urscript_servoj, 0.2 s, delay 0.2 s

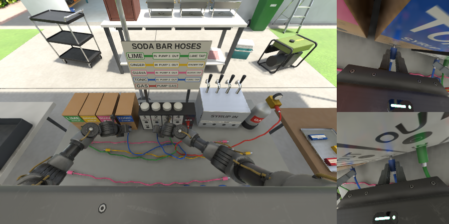R joints 27 1 -57 68 -20 -47 84, 518 77 46, 40 37 -83, 1 -91 -41, 16. L joints 14 33 -27 86 -45 -40 81, 519 281 53, 43 -23 -87, 3 -96 27, 16. Torso joints 937. Base. Head 0 54. Camera 120 0 823, 59 0 -81, 0 -100 0
servoj([0.4700, 0.0159, -0.9928, 1.1883, -0.3448, -0.8282, 1.4661]) # right
rq_move(217) # right
servoj([0.2471, 0.5688, -0.4696, 1.5014, -0.7874, -0.6946, 1.4224]) # left
rq_move(218) # left
set_torso([0.937])
set_base([0.000, 0.000, 0.0000])
set_head([0.0035, 0.9477])

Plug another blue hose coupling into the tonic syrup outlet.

servoj([0.5096, -0.0124, -0.9778, 1.0902, -0.3267, -0.7742, 1.4454]) # right
rq_move(254) # right
servoj([0.3025, 0.5389, -0.4772, 1.4100, -0.7663, -0.6771, 1.3827]) # left
rq_move(254) # left
set_base([-0.001, 0.000, 0.0010])
